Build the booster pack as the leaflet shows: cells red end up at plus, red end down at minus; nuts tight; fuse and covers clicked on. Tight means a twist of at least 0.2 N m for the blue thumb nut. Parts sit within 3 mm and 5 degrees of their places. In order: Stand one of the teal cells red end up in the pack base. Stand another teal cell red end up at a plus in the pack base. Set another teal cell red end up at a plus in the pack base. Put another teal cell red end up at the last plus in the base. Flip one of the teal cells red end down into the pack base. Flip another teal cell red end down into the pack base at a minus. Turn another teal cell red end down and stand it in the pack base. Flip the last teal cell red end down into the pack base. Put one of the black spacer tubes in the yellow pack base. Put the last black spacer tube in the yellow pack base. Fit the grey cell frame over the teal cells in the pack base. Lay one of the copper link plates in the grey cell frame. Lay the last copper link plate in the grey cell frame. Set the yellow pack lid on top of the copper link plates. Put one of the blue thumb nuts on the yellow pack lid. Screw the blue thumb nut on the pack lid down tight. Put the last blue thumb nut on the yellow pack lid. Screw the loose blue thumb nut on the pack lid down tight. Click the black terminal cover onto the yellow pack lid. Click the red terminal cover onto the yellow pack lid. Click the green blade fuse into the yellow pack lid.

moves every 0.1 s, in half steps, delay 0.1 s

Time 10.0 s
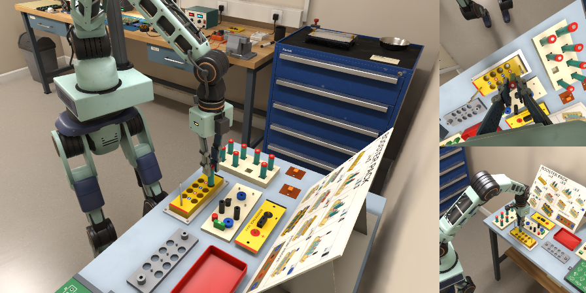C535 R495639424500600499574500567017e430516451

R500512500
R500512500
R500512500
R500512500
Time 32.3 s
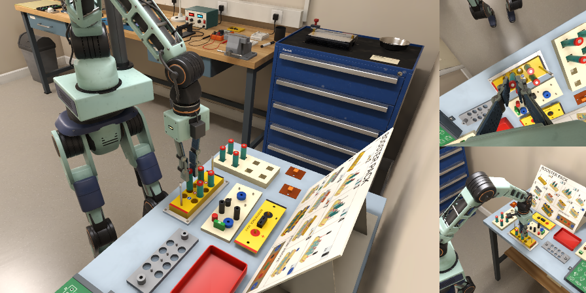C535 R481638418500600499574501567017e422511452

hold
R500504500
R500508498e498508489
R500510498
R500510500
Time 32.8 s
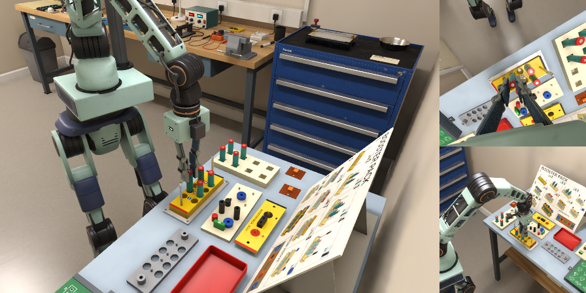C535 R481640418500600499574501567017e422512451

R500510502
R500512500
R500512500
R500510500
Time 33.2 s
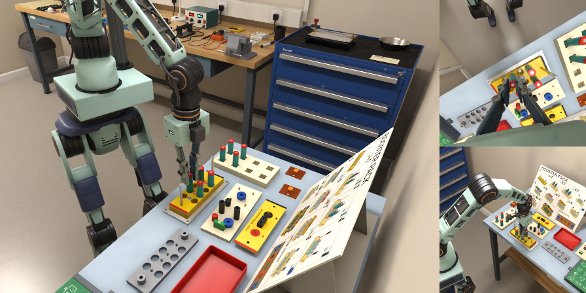C535 R481642418500600499574501567017e423513450

R500510500
R500510500
R500508500
hold
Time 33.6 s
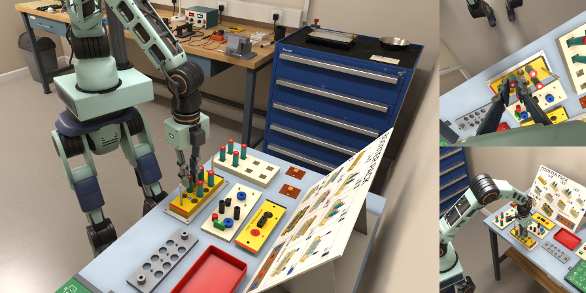C535 R481644418500600499574501567017e424514449

hold
R500500500500500500510
R500500500500500500506
hold
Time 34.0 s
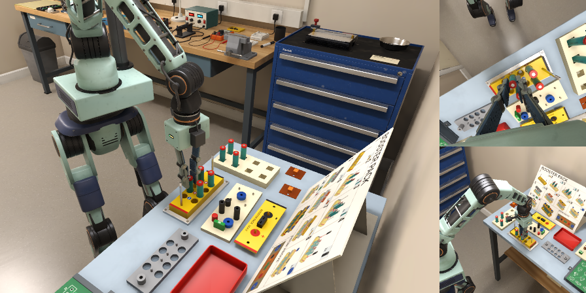C535 R481644418500600499574501567023e424514449

hold
hold
R500490500
R500476500
R502460502
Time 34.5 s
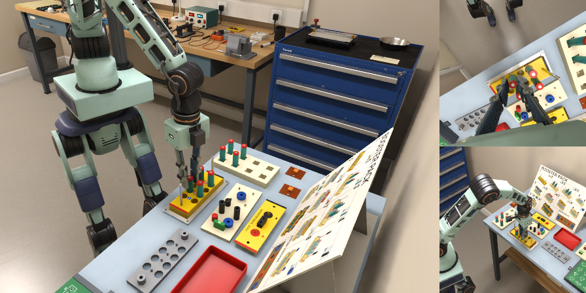C535 R481643418500600499574501567023e423513450

R503450507498502500507
R511448525493512494500
R523450546486522487500
R533462566479528483500
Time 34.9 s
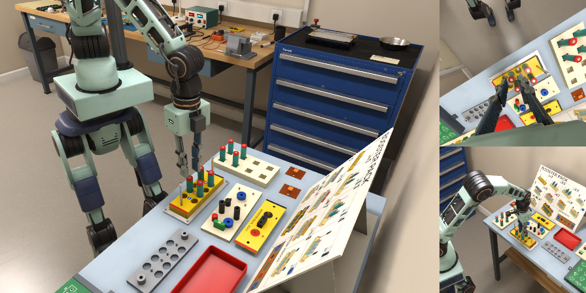C535 R483632421504600495578501563030e421505460

R539476579473534482500
R541490580471536484500
R539496577472534486500
R540502576474532488500e545496570
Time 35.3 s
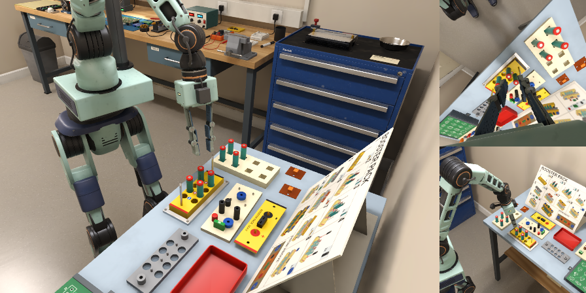C535 R491628438512595472591501542030e427498482

R540508574471534490500e555510558
R544514576469536492500e572522556
R545518579469536492500
R547522579467536493500
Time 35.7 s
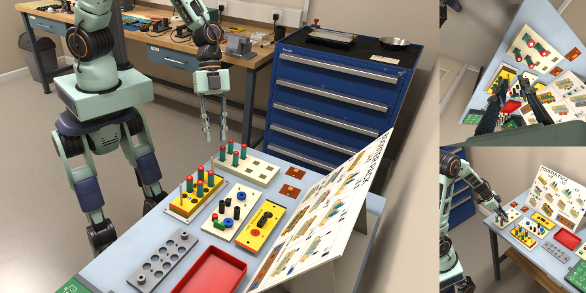C535 R501630454508586449598501518030e443502494

R544528574468532497500
R538532563474528499500
R524530542482520498500
R512524523490510500500
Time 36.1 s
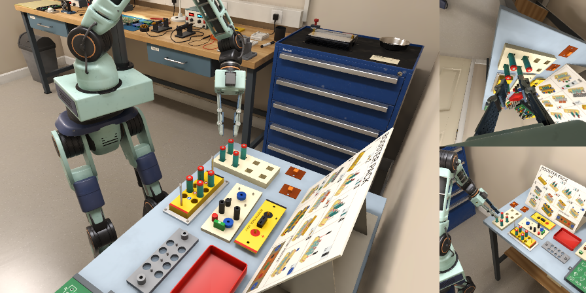C535 R510636469496573431600500495030e462516505

R504512509
R502504502
R500500500502500498500
hold
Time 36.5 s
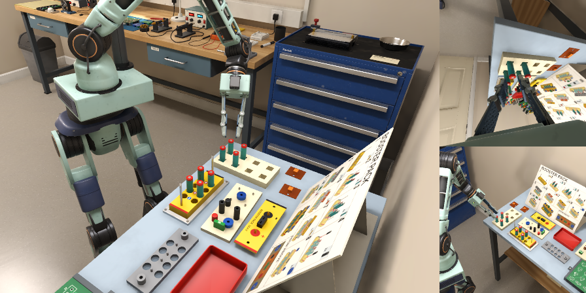C535 R511638471494570429600500492030e464518506

R500502500
R500510498
R503520496498502500500
R503536496
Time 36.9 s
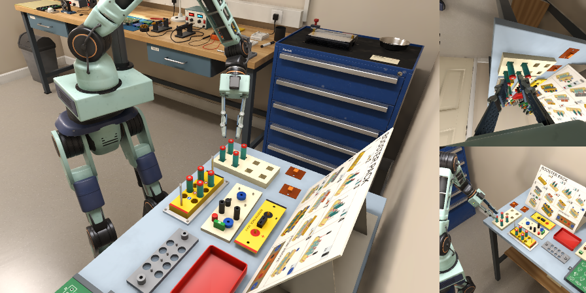C535 R511640470494571429600499491030e466519507

R500546500500500500500
R500542500
R500530500
R500516500
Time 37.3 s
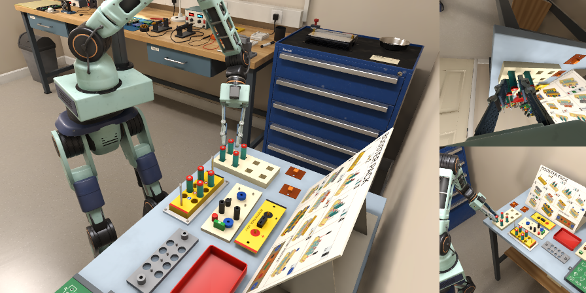C535 R511648470494570429600499491030e470525508

hold
R500500500
R500500500500500500479
hold
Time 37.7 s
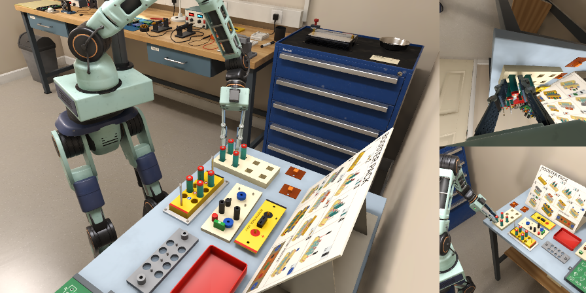C535 R511649470494570429600499491029e470525508

hold
hold
hold
hold
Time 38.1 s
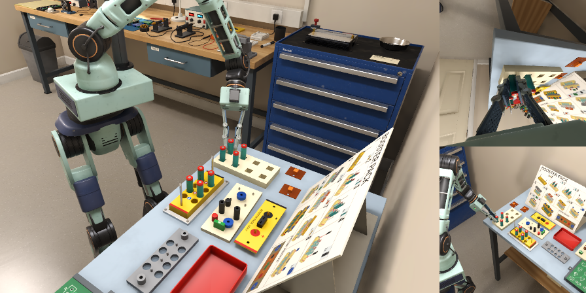C535 R511649470494570429600499491017e471525508

hold
hold
R500486500
R500470500
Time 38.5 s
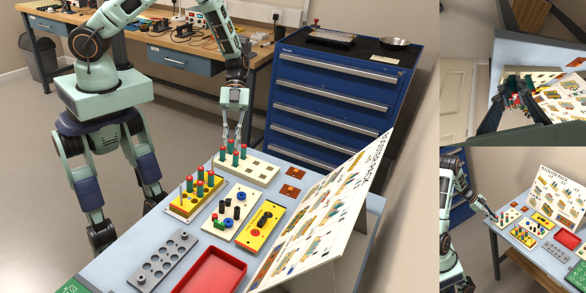C535 R511648470494570429600499491017e470525508

R500452500504500499500
R503440496508502500500
R512434490521508498500
R522436482535514497500
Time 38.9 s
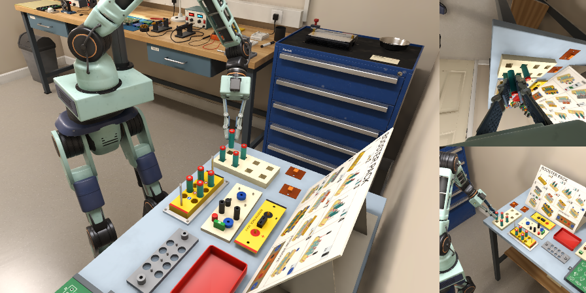C535 R512636469494576435599499489017e462516503

R528452475550516494500
R532470472557518491500
R535486470560518488500e468496399
R537498469560518484500e473510394
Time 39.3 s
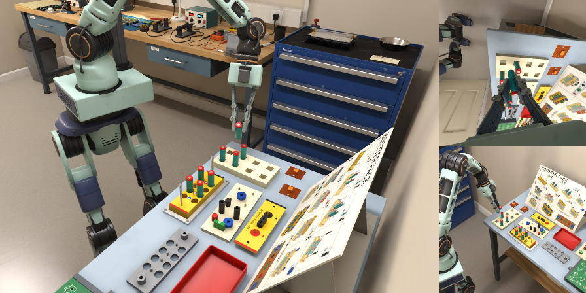C535 R520629463494597476597500474017e452511485

R533508468559520481500e475522393
R533516470557520481500
R532522472557518479500
R533530470558518477500
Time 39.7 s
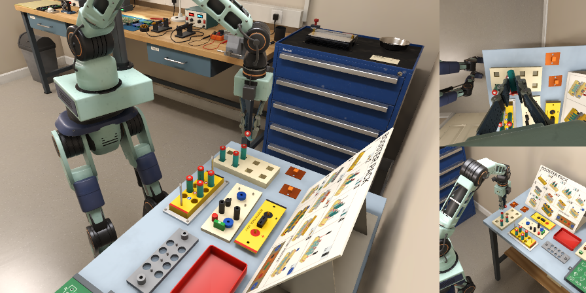C535 R525632457505599513593500462017e447518462

R531538470556520475500
R530544472555520472500
R528550475551518472500
R525556479544516474500
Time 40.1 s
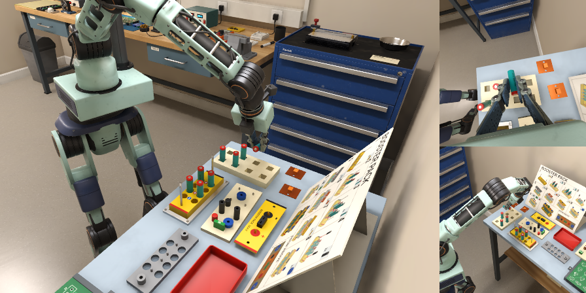C535 R532641451528583548587500450017e440537438

R517554485530512482500e471598433
R510546492518508490500
R504532499507504495500
R500522502
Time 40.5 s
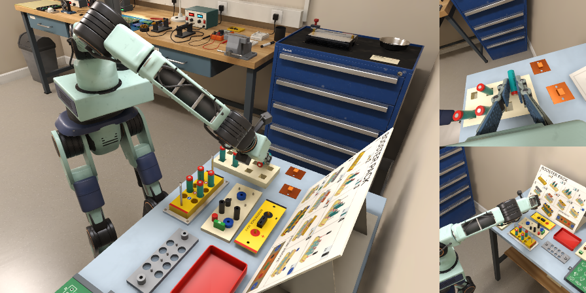C535 R534650448539571558583500445017e436553428

hold
R500504502
hold
R500502500
R500502500500500500513
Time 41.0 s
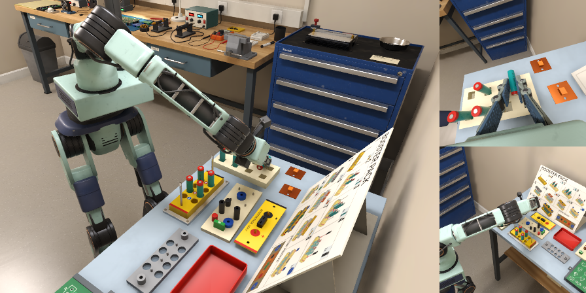C535 R534652449539571558583500445017e436553428

hold
hold
hold
hold
